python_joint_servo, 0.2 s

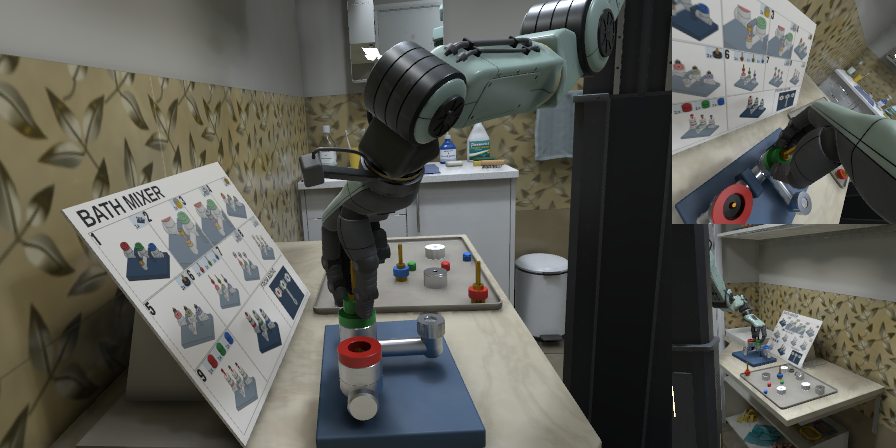R joints 7 45 41 -34 -101 112, 682 -189 118, 0 0 -100, -51 -86 0, 24, tips 19 35 149, 30 78 150, 8 78 149, -14 52 68. Torso joints 753. Base. Camera 1104 140 337, -75 -62 -23, -63 78 -7
arm.servo_j([0.114, 0.786, 0.717, -0.590, -1.763, 1.955])
arm.gripper.move(0.024)
arm.move_thumb(0.019, 0.035, 0.149)
arm.move_index(0.030, 0.078, 0.150)
arm.move_middle(0.008, 0.078, 0.149)
arm.move_ring(-0.014, 0.052, 0.068)
torso.move(0.753)
base.move(0.000, 0.000, 0.000)

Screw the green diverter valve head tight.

arm.servo_j([0.123, 0.874, 0.547, -0.553, -1.758, 2.095])
arm.gripper.move(0.009)
arm.move_thumb(0.020, 0.039, 0.148)
arm.move_index(0.030, 0.076, 0.149)
arm.move_middle(0.008, 0.077, 0.149)
